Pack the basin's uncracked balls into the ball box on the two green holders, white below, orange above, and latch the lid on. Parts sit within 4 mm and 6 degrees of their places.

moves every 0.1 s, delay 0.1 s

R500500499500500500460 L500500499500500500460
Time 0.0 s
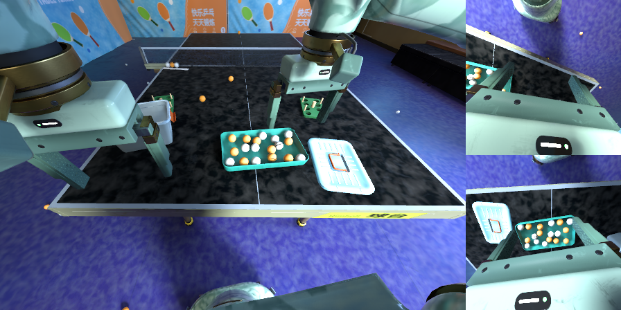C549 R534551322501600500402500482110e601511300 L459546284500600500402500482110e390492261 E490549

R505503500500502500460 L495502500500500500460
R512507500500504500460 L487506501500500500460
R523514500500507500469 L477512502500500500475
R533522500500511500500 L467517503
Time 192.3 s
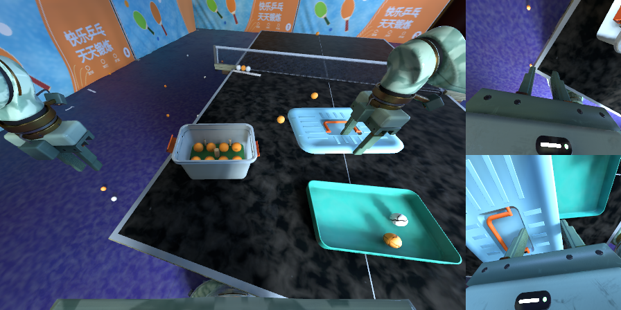C550 R582578329500600500502500400065e625524271 L409578309500600500600500506032e364540254 E500550

R454503502 L511502517500483500500
R448503501 L511501516500482500500
R447504501 L511501515500482500500
R446503502 L511501515500482500500
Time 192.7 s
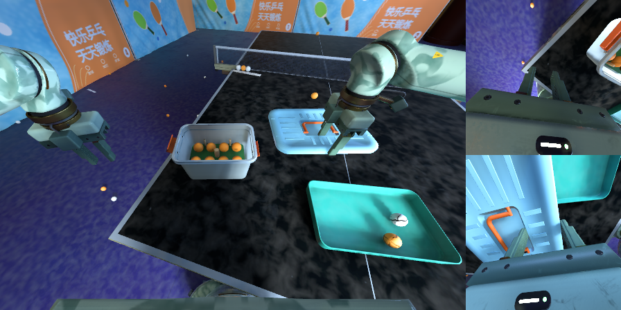C550 R564579330501600500502500400065e617524281 L414579316500600500595500531032e368541262 E500550

R446503502 L511501516501482500500
R447504501 L510502516501482500500
R447504501e462499525 L510502515500482499500
R447504502e460500523 L510501515500482499500
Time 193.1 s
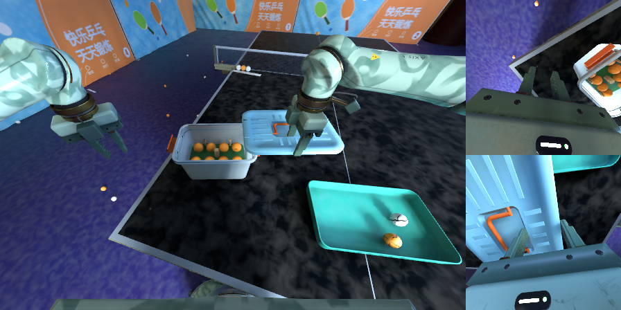C550 R541581330501600500502500400065e603525293 L418580323500600500583500555032e372541270 E500550

R447503502 L510501515501482500500
R447503502 L511501515501483500500
R447503502 L511501514500483500500
R447504502 L510501515500482500500
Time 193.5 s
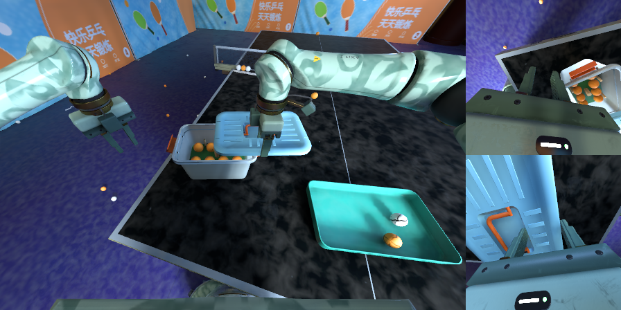C550 R518583331501600499502499400065e584525303 L423581330500600500566500575032e376541276 E500550

R448504502 L510502515500482500500
R449505502 L511501515501482500500
R451506501 L511501515501482500500
R462508501 L511501515500483500500
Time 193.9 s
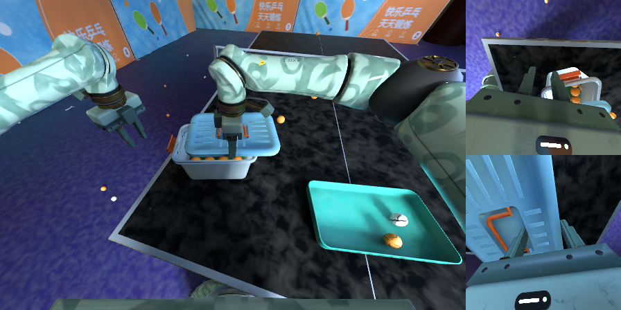C550 R496585332501600499502499400065e563527307 L427581336500600500543500590032e381540282 E500550

R475509501 L511501515500483500500
R488506502 L512501516501482500500
R496502501 L512501516501482500500
L511501515500484500500
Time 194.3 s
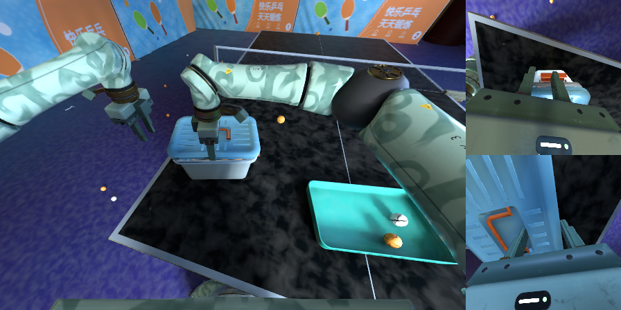C550 R483589332500600500502500400065e551530307 L432582343500600500518500598032e386539288 E500550

L509501514500486500500
L506501508500491500500
hold
R500499499
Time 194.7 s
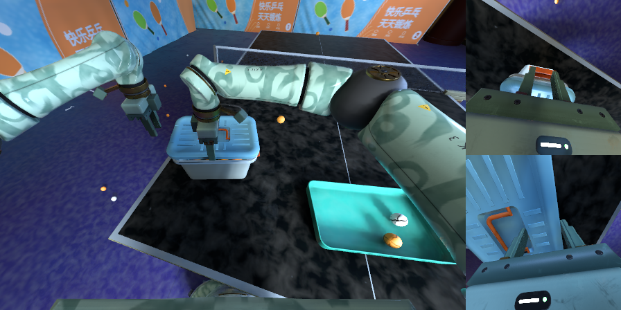C550 R483589333500600500502500400065e551530307 L435583349500600499498501600032e392538292 E500550

hold
hold
hold
R499502497502500499500
R498504495504500497500
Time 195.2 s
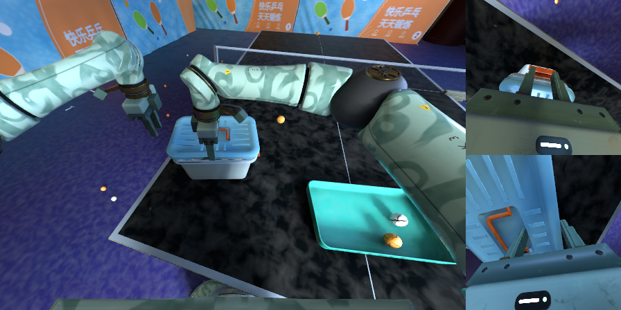C550 R483589332500600500502500400065e551530307 L436583349500600500498500600032e392538292 E500550

R498506495505500497500
R499507497504500497500
R500506499
R501504501
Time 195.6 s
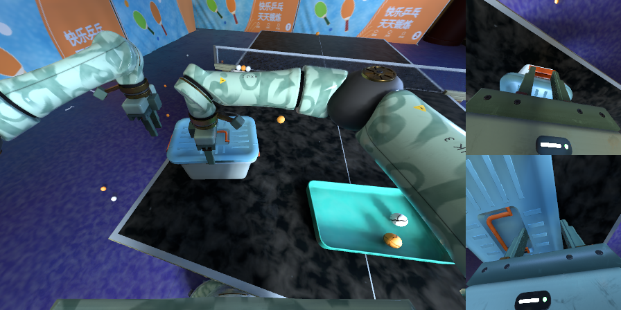C550 R483592331504600506502506400065e549530307 L436583349500600500498500600032e392538292 E500550

R504502504
R506501506500500501500
R505501504499500502500
R503502502498500502500
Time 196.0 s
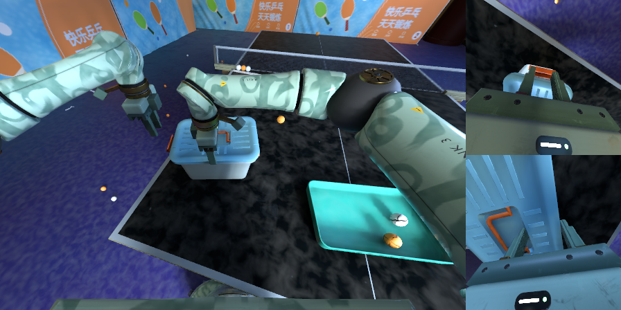C550 R484594333504600506502506400065e550531307 L436583349500600500498500600032e392538292 E500550

R501503501497501502500
R500503500497501502500
R500503499
R500502499499500501500
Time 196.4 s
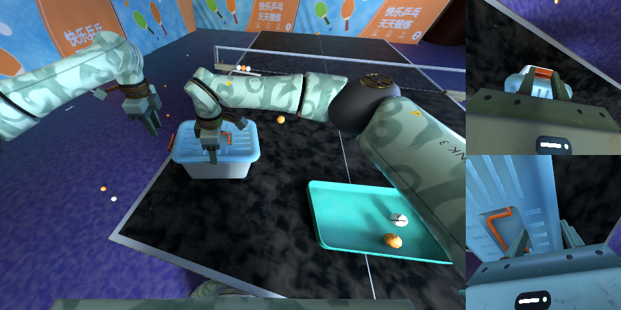C550 R484595333501600501502501400065e551533307 L436583349500600500498500600032e392538292 E500550

R499501499
R499500499
hold
R500500499
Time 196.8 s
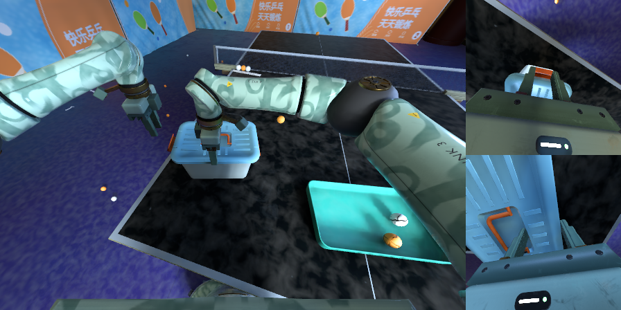C550 R484596333500600500502500400065e551534307 L436583349500600500498500600032e392538292 E500550

hold
hold
R500500499500500500511 L500506500
R500498499 L501515501
R500490500 L502523501
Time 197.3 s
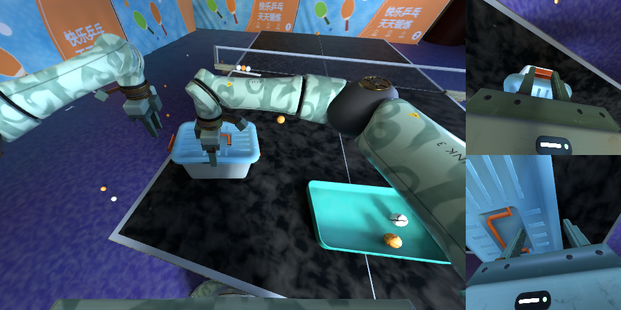C550 R484596333500600500502500400076e551534307 L436585349500600500498500600032e392539292 E500550

R503482501501500502514 L502528501
R515483505500500507500 L502530501
R528489511500500512500 L502529501
R538496516500500516500 L503525501
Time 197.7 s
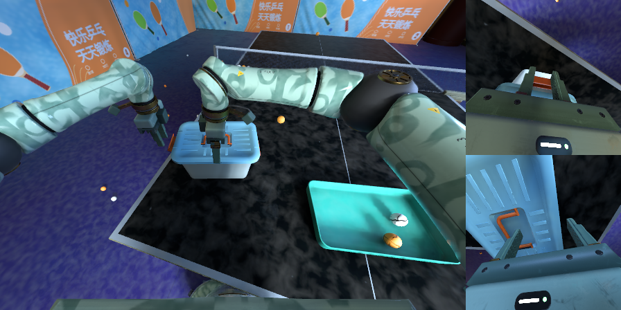C550 R488590335494600500502500400090e557532307 L437597350500600499498501600032e393545292 E500550

R542499516499500518500 L502519500
R542500516499500518500 L501509500
R542501516500500518500 L500502500
R542501516500500519500
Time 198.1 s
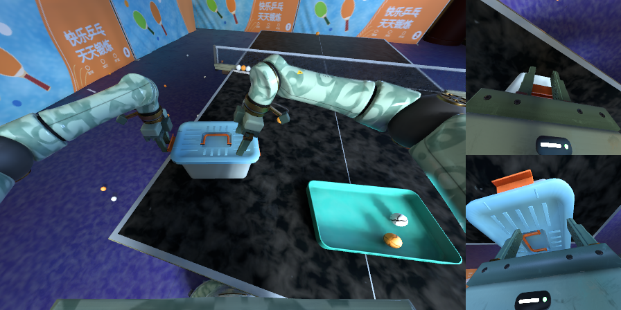C550 R505589341468595499502500400090e581539304 L437604350500600500498500600032e394550292 E500550

R543501516500500519500
R541501516500500518500
R537502515499500518500
R525509510499500518500
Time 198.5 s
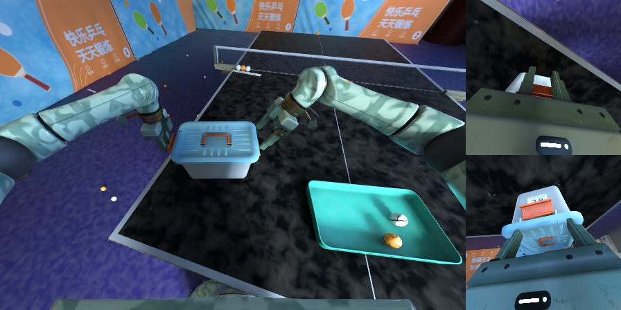C550 R523590349443582499502500400090e600548295 L437604350500600500498500600032e394550292 E500550

R513516506500500518500
R503521502500501518500
R498524500500501518500
R495526499500500518500
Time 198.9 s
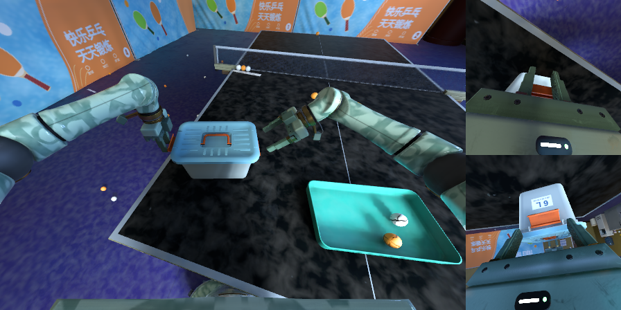C550 R528597351423564499502500400090e604558288 L437604350500600500498500600032e394550292 E500550

R494525499500500518500
R488520499500500513500
R484514499500500507500
R486507499500500503500
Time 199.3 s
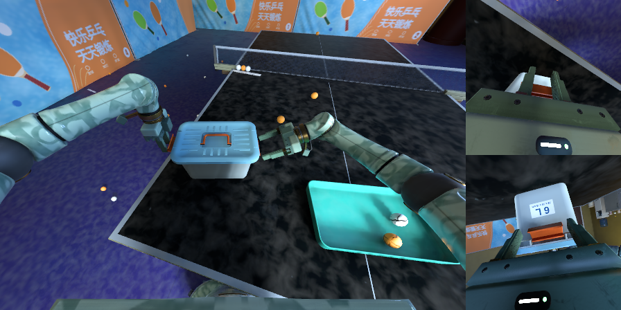C550 R524607351411545498502500400090e600570285 L437604350500600500498500600032e394550292 E500550

R491504499
R496501500
hold
hold
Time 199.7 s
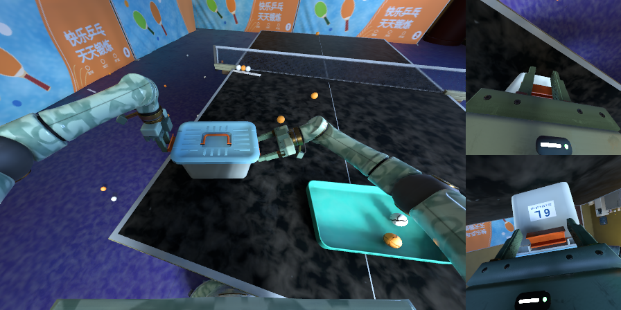C550 R521608351410544498502500400090e598572286 L437604350500600500498500600032e394550292 E500550

R500499499500500500481
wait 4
R500499499500500500494
hold
hold
R502499500500500492500
